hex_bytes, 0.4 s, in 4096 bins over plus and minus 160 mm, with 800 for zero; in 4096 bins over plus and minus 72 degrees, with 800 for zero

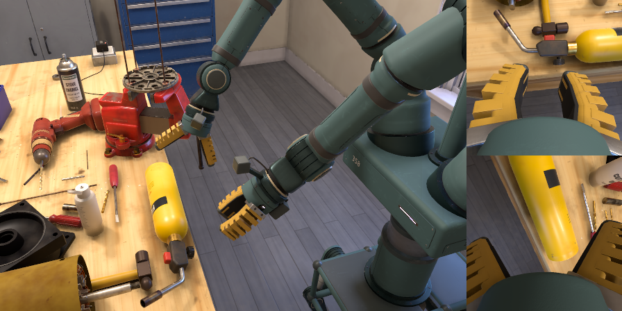R -119 552 753, -37 85 -38, -90 -42 -6, 87. L -14 548 545, -75 64 -15, -10 12 99, 37. Camera 688, 0 59 81, 100 1 0

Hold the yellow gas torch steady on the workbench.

8C8843B6D7AB82E6D400A796987AE58608526F6963
